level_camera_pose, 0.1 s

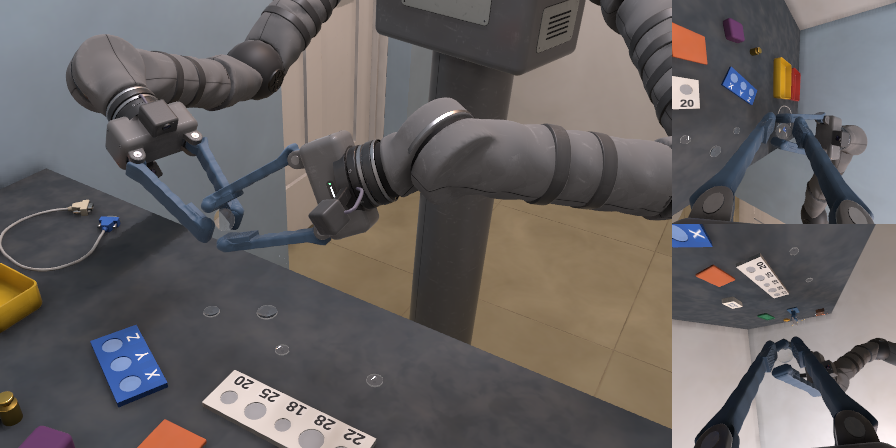R -131 395 613, 62 43 -66, 72 2 69, 23. L -117 382 592, -88 43 19, -34 -86 38, 29. Camera 1389, 0 55 84, 100 0 0
R467599403562543434572502569023 L471595398412543519466414538029

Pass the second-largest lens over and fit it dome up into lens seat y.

R467599403562543434572502569021 L471595398412543519466414538022
